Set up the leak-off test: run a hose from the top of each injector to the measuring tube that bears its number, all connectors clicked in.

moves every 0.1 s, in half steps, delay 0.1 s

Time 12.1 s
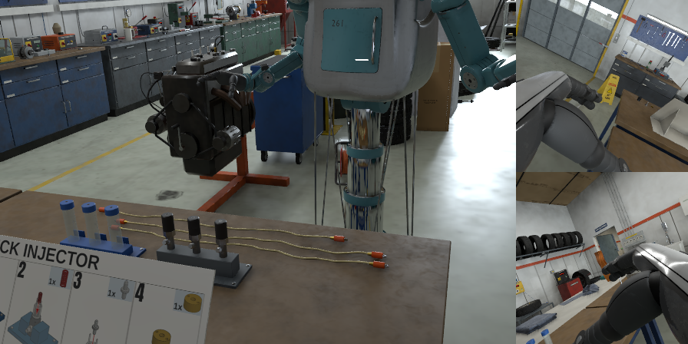C520 R457579675463523410412459525096t515488623i521606624m504606625e544556757 L637562528412539473473506596096t515512623i521394624m504394625e659570631

hold
B501497501
B504490504
B508481507
B512471511
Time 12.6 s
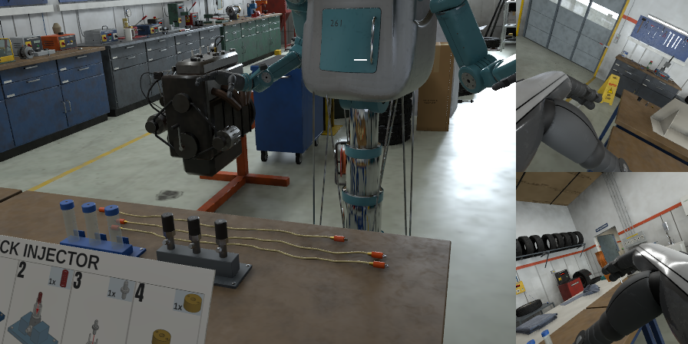C520 R453579674464523410412459524096t515488623i521606624m504606625e539556758 L635562530412538472472506596096t515512623i521394624m504394625e655570633

B515462514
B518455517
B521449520
B523445522
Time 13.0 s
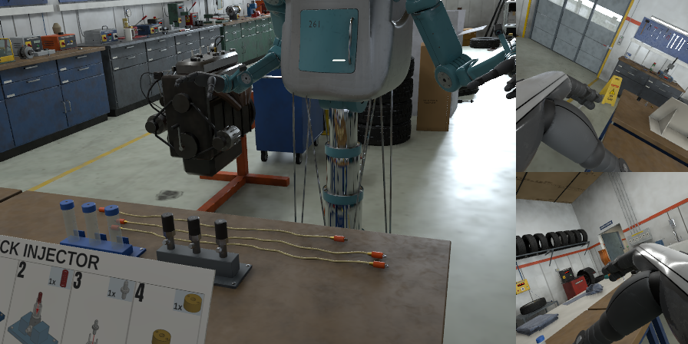C520 R436579674468523408411459521096t515488623i521606624m504606625e522556760 L624562537414539468467506594096t515512623i521394624m504394625e643570639

B525441522
B526439523
B525440523
B524442523
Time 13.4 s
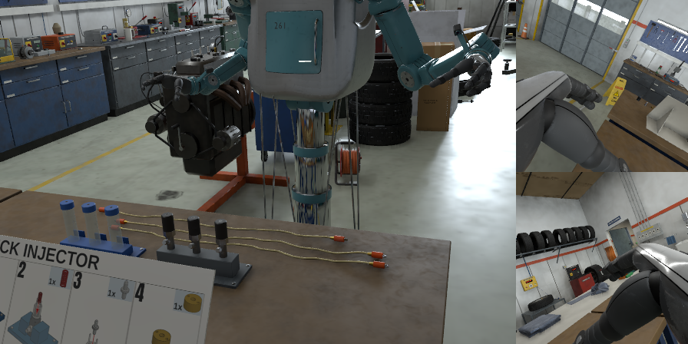C520 R404579670476523406410459513096t515488623i521606624m504606625e480556763 L602561548416539461460506591096t515512623i521394624m504394625e611570653

B523444522
B522448520
B519454517
B516462515
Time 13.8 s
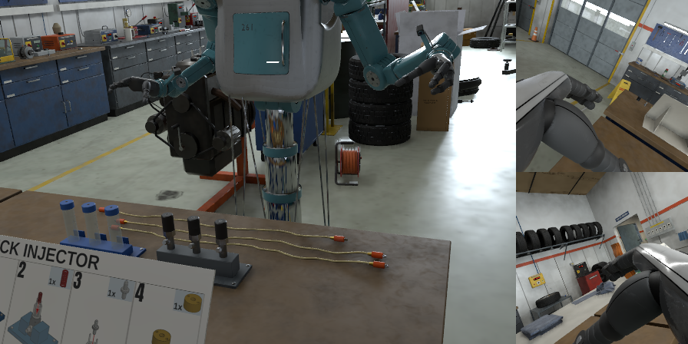C520 R380580665482523405409460508096t515488623i521606624m504606625e450556763 L585561556419539456454506589096t515512623i521394624m504394625e587570661

B512470512
B509478508
B505487505
hold
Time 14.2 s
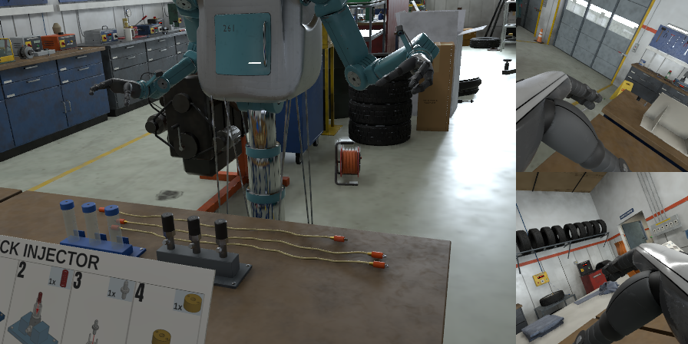C520 R370579662484523404409459505096t515488623i521606624m504606625e438556762 L578561559420539454452506588096t515512623i521394624m504394625e578570664

hold
hold
hold
hold
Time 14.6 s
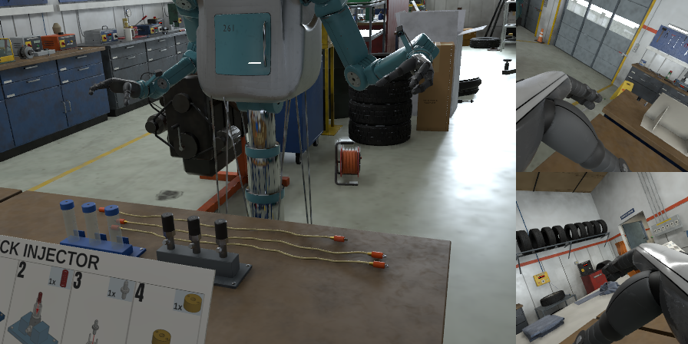C520 R371579662484523404409459505096t515488623i521606624m504606625e437556762 L579562559420539454452506587096t515512623i521394624m504394625e577570664

hold
hold
hold
hold
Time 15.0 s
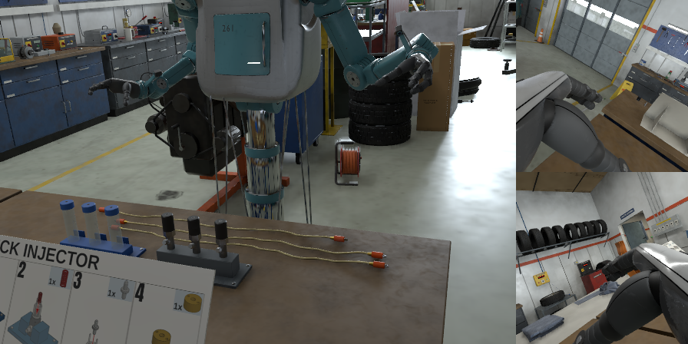C520 R370579662484523404409459505096t515488623i521606624m504606625e437556762 L579562559420539454452506587096t515512623i521394624m504394625e577570664

hold
R500502500 L500502500
R500510500e502510499 L500510500e505506504
R500522500e503524498 L500522500e508518507
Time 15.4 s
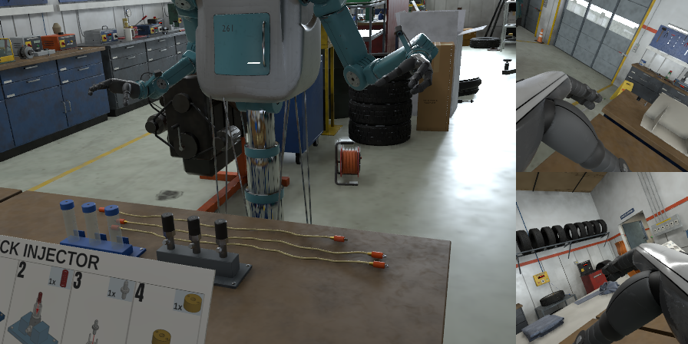C520 R370580662484523404409459505096t515488623i521606624m504606625e437556762 L579562559420539454452506587096t515512623i521394624m504394625e577571665

R500534500e505536497 L500534500e510530506
R500544500e503542498 L500544500e507536505
R500554500e500544496 L500554500e503540505
R500552500e498542497 L500552500e502540503
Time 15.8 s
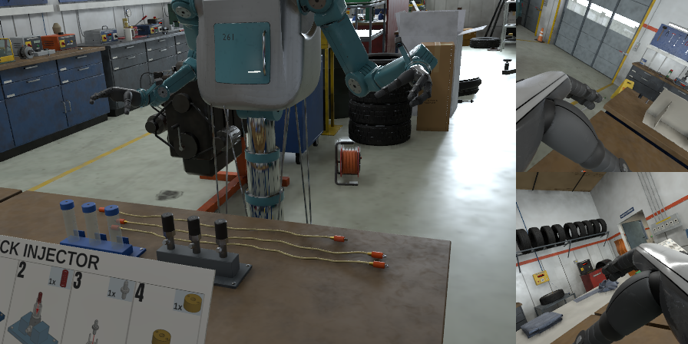C520 R370590662484523404409459505096t515488623i521606624m504606625e437565761 L579572559420539454452506587096t515512623i521394624m504394625e579578666

R500546500e499540498 L500546500e504538502
R500542500e502540499 L500542500e504538502
R500542500e502540499 L500542500e503538501
R500538500e502538499 L500538500e503538501
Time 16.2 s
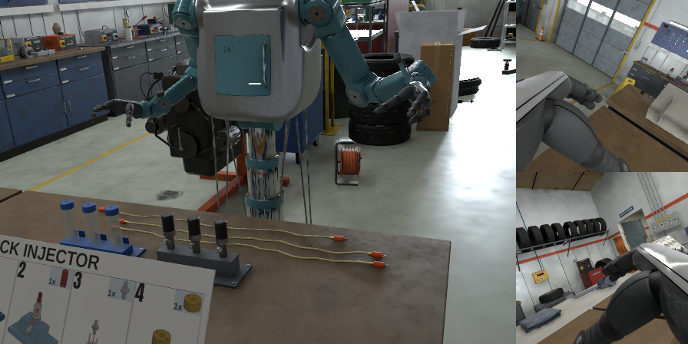C520 R370599662484523404409459505096t515488623i521606624m504606625e437574760 L579582559420539454452506587096t515512623i521394624m504394625e579587667

R500540500e502538499 L500538500e503538501
R500540500e502538499 L500540500e504538502
R500542500e501538497 L500544500e504538502
R500542500e501538497 L500544500e503538501
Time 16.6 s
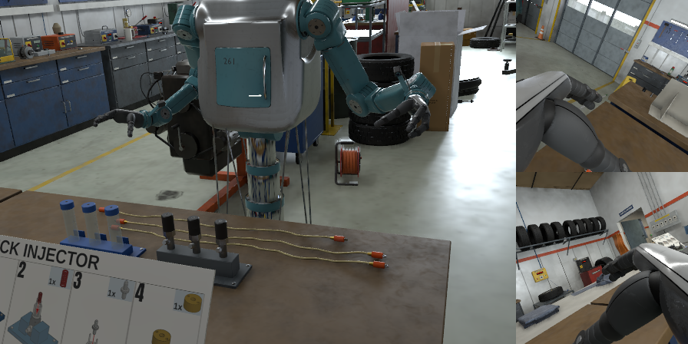C520 R370608662484523404409459505096t515488623i521606624m504606625e437582760 L579591559420539454452506587096t515512623i521394624m504394625e580595667

R500542500e501538497 L500540500e503538501
R500540500e501538497 L500538500e503538501
R500538500e502536499 L500538500e504536500
R500530500e504534500 L500532500e507534500
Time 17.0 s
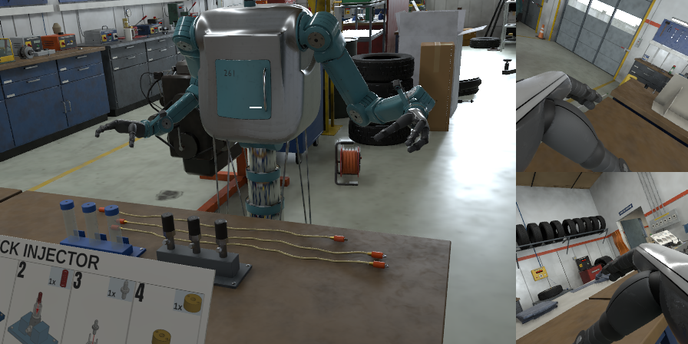C520 R370616662484523404409459505096t515488623i521606624m504606625e437588760 L579598559420539454452506587096t515512623i521394624m504394625e580601667

R500518500e504524500 L500518500e507524500
Re503510501 Le505510501
hold
hold
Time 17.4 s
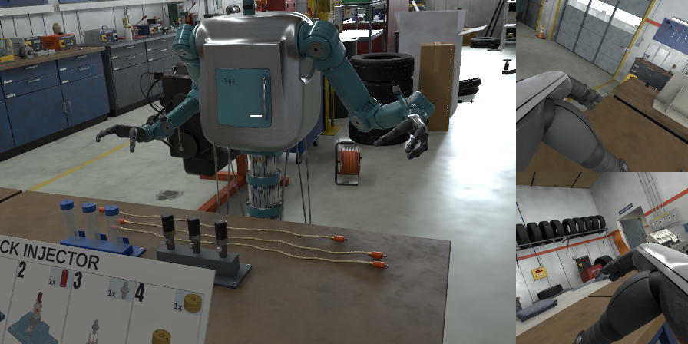C520 R370619662484523404409459505096t515488623i521606624m504606625e438593760 L579601559420539454452506587096t515512623i521394624m504394625e582606668

hold
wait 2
Li499500500m500510500
Li497500500m500534493
Li495500500m501555471
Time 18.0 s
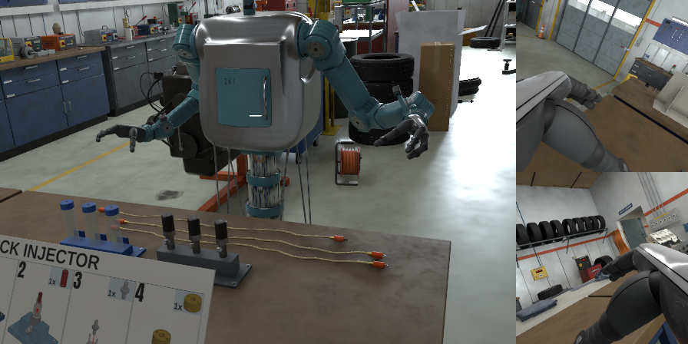C520 R370619662484523404409459505096t515488623i521606624m504606625e438593760 L579601559420539454452506587096t515512623i521394624m504400625e582606668

Li495500500m502550457
Lm502528461
hold
Lm500503491
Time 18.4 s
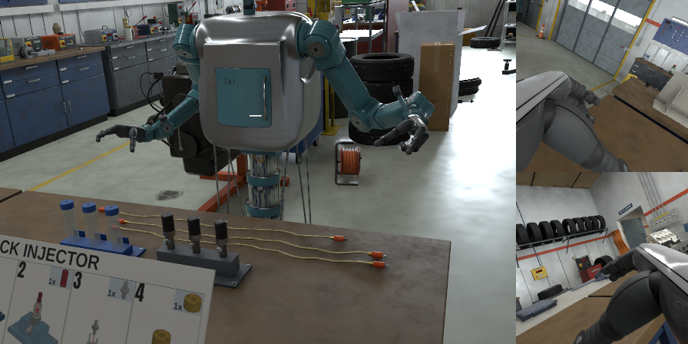C520 R370619662484523404409459505096t515488623i521606624m504606625e438593760 L579601559420539454452506587072t515512623i515395624m506456582e582606668

Lm500500494
Lm500500496
hold
hold
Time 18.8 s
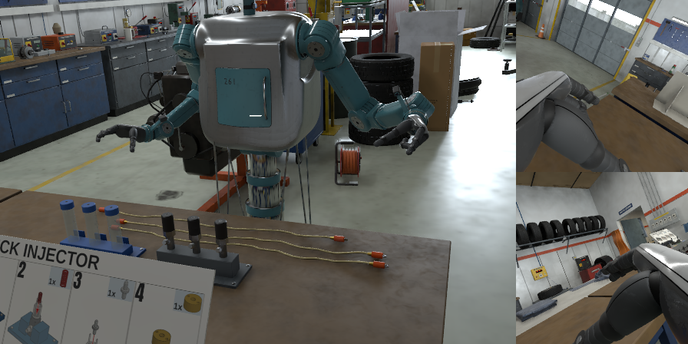C520 R370619662484523404409459505096t515488623i521606624m504606625e438593760 L579601559420539454452506587072t515512623i515395624m506457574e581606668

hold
Ri499500500m500493500
Ri497500500m500467494
Ri495500500m501444473
Ri495500500m502448456
Rm502471460
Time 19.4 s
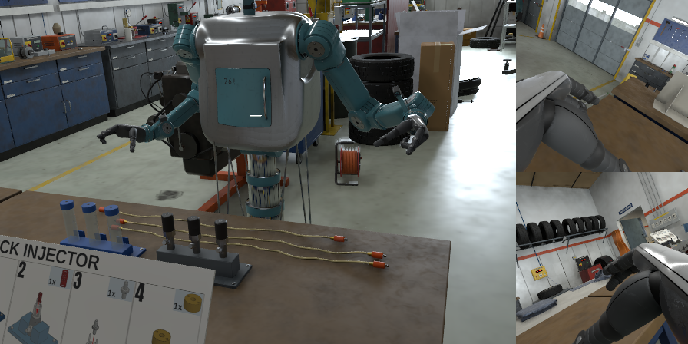C520 R370619662484523404409459505080t515488623i517605624m504561610e438593760 L579601559420539454452506587072t515512623i515395624m506457574e581606668

Rm501491477
Rm500497491
Rm500500494
Rm500500496
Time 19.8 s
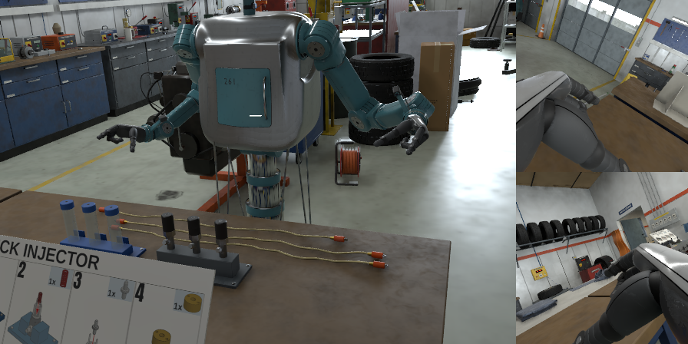C520 R370619662484523404409459505072t515488623i515605624m506543577e438593760 L579601559420539454452506587072t515512623i515395624m506457574e581606668

hold
hold
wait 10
Re519508489
Re535516480
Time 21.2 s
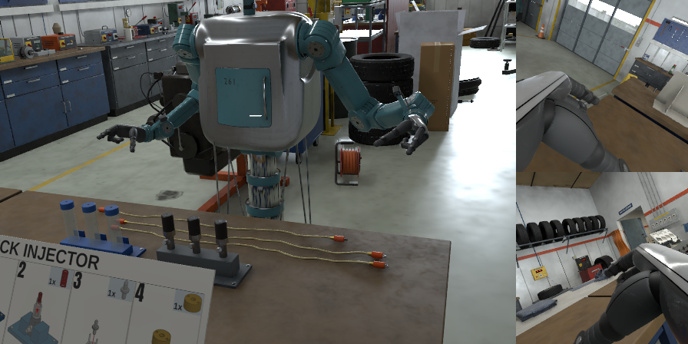C520 R370619662484523404409459505072t515488623i515605624m506543574e439594759 L579601559420539454452506587072t515512623i515395624m506457574e581606668

Re536516479
Re532514479
Re529514478
Re527512479
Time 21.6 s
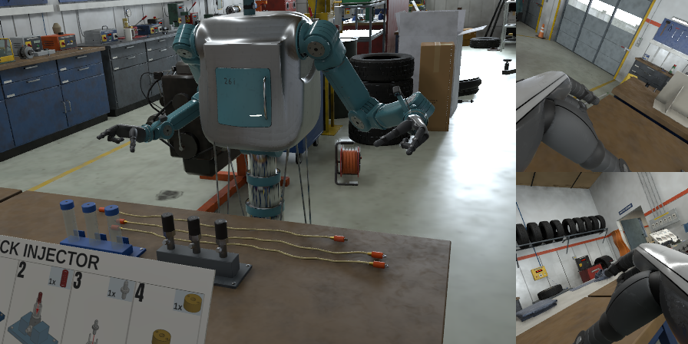C520 R370619662484523404409459505072t515488623i515605624m506543574e447597754 L579601559420539454452506587072t515512623i515395624m506457574e581606668

Re526512480
Re523510480
Rt500501500i500495501e523510480 Lt500499500i500505501
R505498481509498504500t500506502i500488502 L497500495498506489500t500494502i500512502
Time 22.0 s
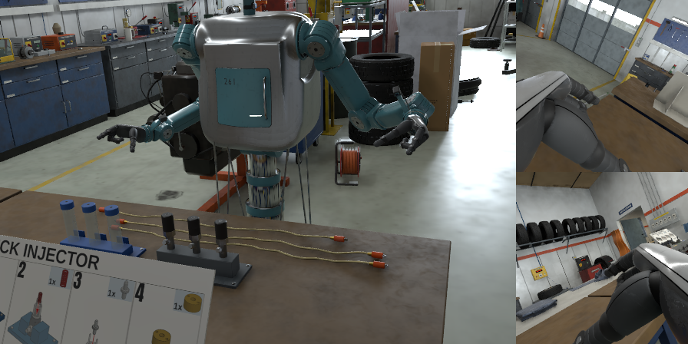C520 R370619662484523404409459505072t515488623i515605624m506543574e452600750 L579601559420539454452506587072t515512623i515395624m506457574e581606668

R513498451520496511500t500511501i500484501 L493498488496516477500t500489501i500516501
R518498427530496515500t500515501i500486500 L489498481494524466500t500485501i500514500
R521500416536494518500t500512500i500488500 L485500479494528462500t500488500i500512500
R521500412539494519500t500510500i500488500 L484500477493528460500t500490500i500512500
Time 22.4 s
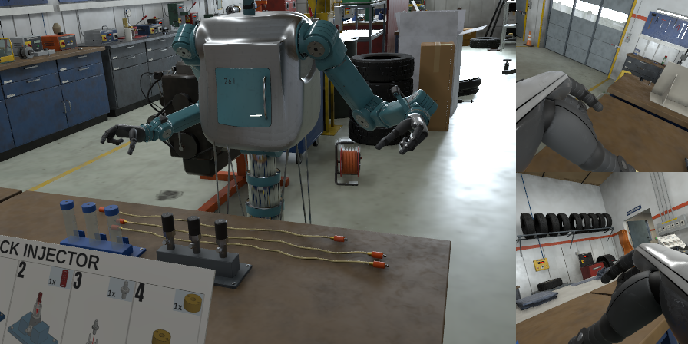C520 R373620650484537409412452496050t515501625i515588625m506543574e449604745 L577602556423552462466516592050t515499625i515412625m506457574e588603662

R522502411539494519500t500511500i500487500 L483500478492528458500t500489500i500513500
R522506411538494517500t500512500i500488500e452530461 L484504477492530458500t500488500i500512500
R522508411538494517500t500510500i500489500 L484506480492530458500t500490500i500511500
R524508410539494519500t500509500i500495500 L484506480492528458500t500491500i500505500
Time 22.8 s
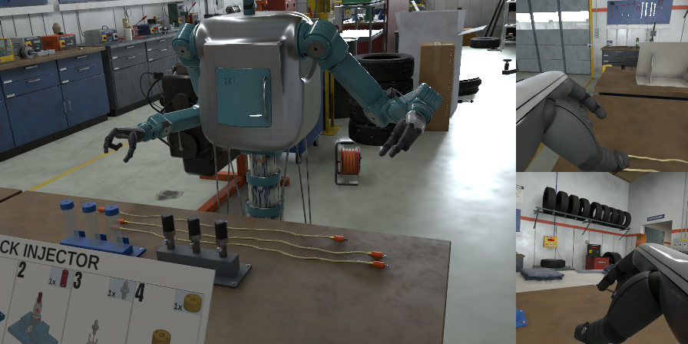C520 R378621632481559422421444477030t515514625i515573625m506543574e440610736 L574603552436572474494528596030t515486625i515427625m506457574e595597654

R524510410539492519500t500509500i500495500e421528439 L484508480492528458500t500491500i500505500
R524514410538492517500i500499500e405522432 L483512478492528458500i500501500
R522516411538494517500t500510498i501487497m500500499e426518416 L481512479492528458500t500490498i501513497m500500499
R521516416535494517500t500502500i500499500m500501500e443512410 L483512482492526463500t500498500i500501500m500499500
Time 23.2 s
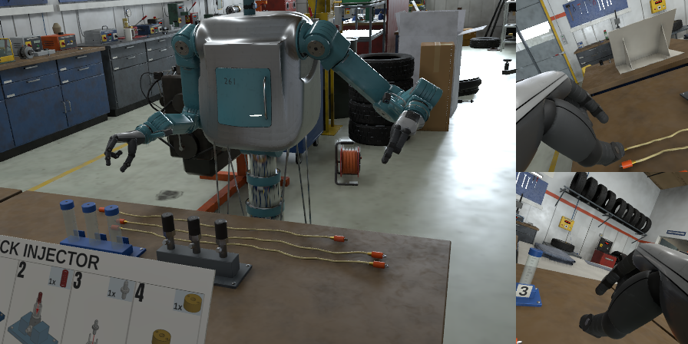C520 R382625613474576440430442457018t515523625i516568625m506543574e425616720 L571606548456588481523531592018t515477625i516432625m506457574e600591646

R520516426531494514500t500505499i500496499e451506415 L487512485493524467500t500495499i500504499
R513512451519496510500t501515496i501488496m500500498e470502444 L490510490496516477500t501485496i501512496m500500498
R505504481509498504500t500501500i499503500m500500501 Lt500499500i499497500m500501500
Ri499506502m500500501 Li499494502m500500501
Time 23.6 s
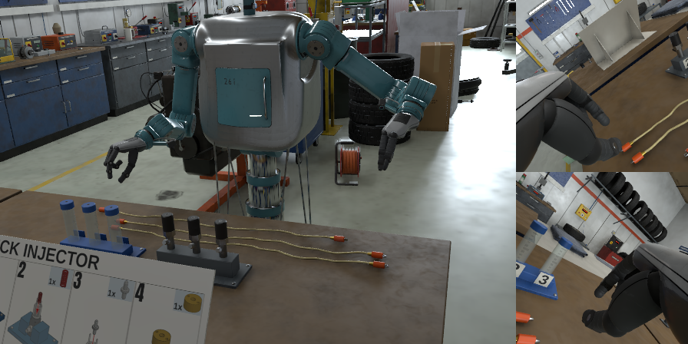C520 R385628600468583454437445444002t516534622i516557623m506544573e418617707 L569609545473595483543528586002t516466622i516443623m506456573e602588641

hold
R500500500
R503500489506498503500 L492502486500494493500
R507502473519496510500 L481504467501488481500
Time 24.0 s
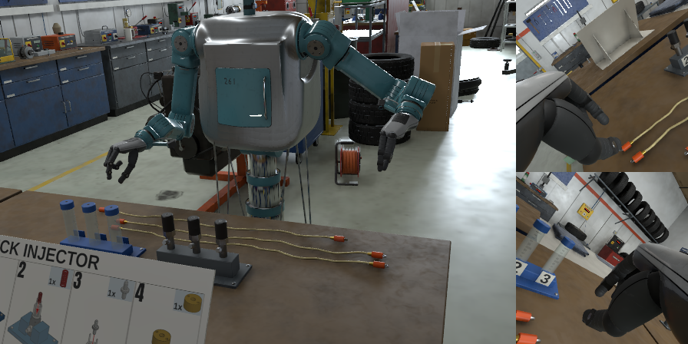C520 R386628600468584455438446443013t515528624i515566626m506544575e418617706 L569609545473595483542527586013t515472624i515434626m506456575e602588640

R511504459530496515500 L468508449502480471500
R512508449535494517500e471488422 L461518437502476464500
R516514447539494519500e464480417 L459528434503474461500
R514518448540494521500e464472414 L460538435502472460500e452504412
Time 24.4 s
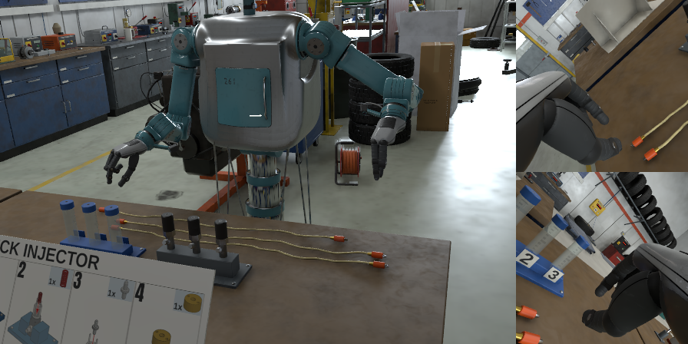C520 R388629591459587473446453430013t515527624i515566626m506544575e413614691 L563612533498598483534517592013t515473624i515434626m506456575e601582626

R515522450541492518500e467468415 L464548438499470459500
R512526454541492518500e478466418 L463556440500472461500
R511532459539494519500e500470424 L464566447502472460500
R510536462539494519500 L467574452502472460500
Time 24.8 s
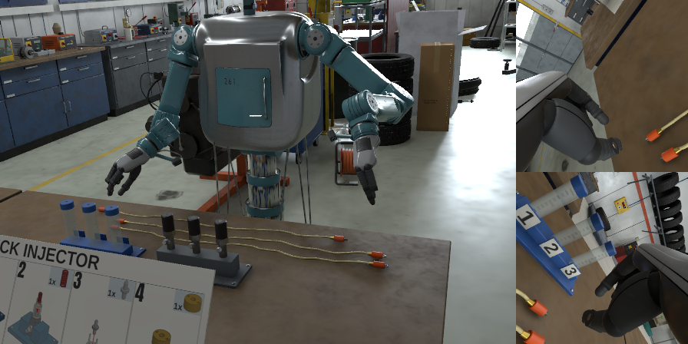C520 R390635582447585497456469416013t515527624i515566626m506544575e409607673 L557622520530595488517507598013t515473624i515434626m506456575e582589609

R510538469538492517500 L471580461500474461500
R509538476537492516500 L477582472501476462500
R507536484532494516500 L483576482502478467500
R504530491526496513500 L488566491500482472500
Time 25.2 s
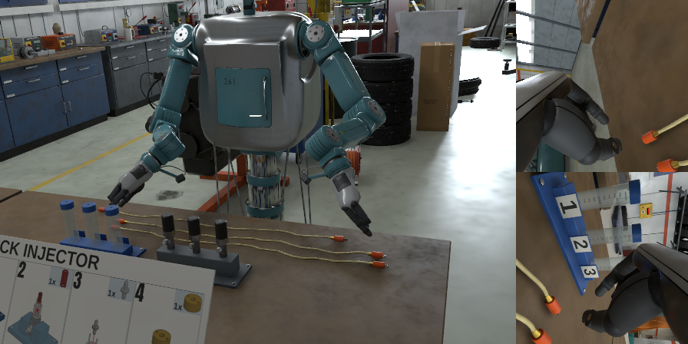C520 R391642577437576515462487408013t515527624i515566626m506544575e414603663 L553637513554584496501504600013t515473624i515434626m506456575e565593602

R502520496516496507500 L492544498501490481500
R502508499
hold
R501500502500500500500
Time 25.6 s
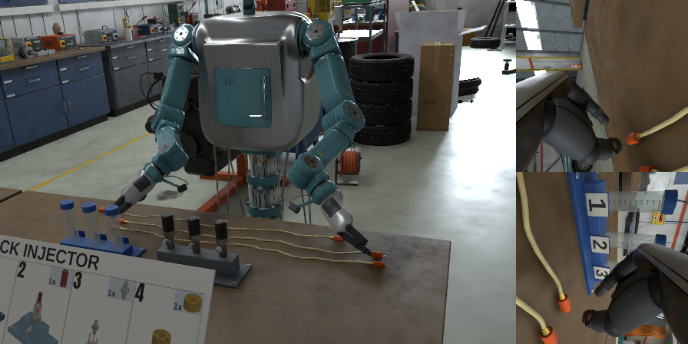C520 R392646576431569523465496406013t515527624i515566626m506544575e417601658 L552645512566575502493504600013t515473624i515434626m506456575e552593599

L500502500
hold
R498504501 L505504501500504500500
R494514501 L518514503500520496500
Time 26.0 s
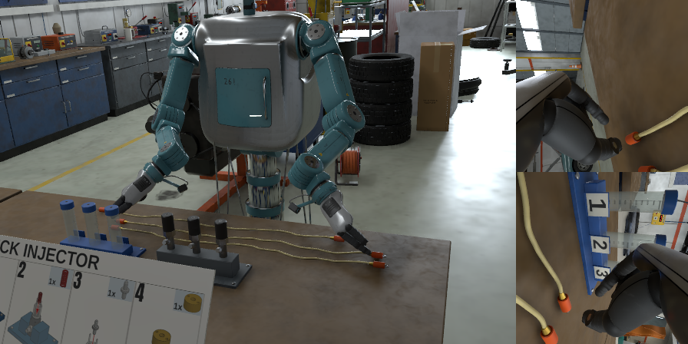C520 R391646576431569523465496406013t515527624i515566626m506544575e417601658 L552646512566575501494504600013t515473624i515434626m506456575e553594599

R489522504500502500500 L529524506499536491500
R491526505 L528530509497546488500
R493528504 L521532509497546488500
R495532503 L515534505499536491500
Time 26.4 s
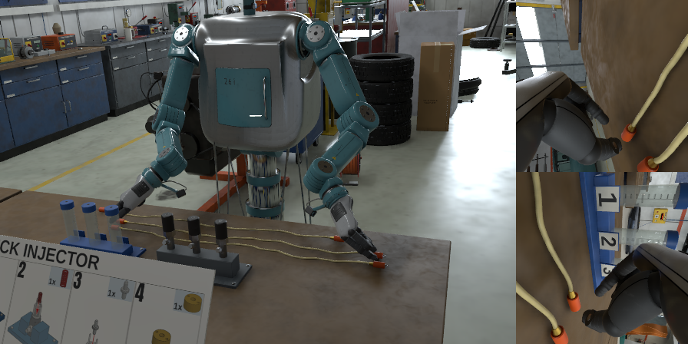C520 R390651577431569524464496407013t515527624i515566626m506544575e418601658 L558651513569570480525504597013t515473624i515434626m506456575e566596606

R496532500 L509534504500522496500
R499528498 L505530501499510498500
R500522500t500503500i500495500 L503522501t500497500i500505500
Rt500504500i500494500 L500510500t500496500i500506500
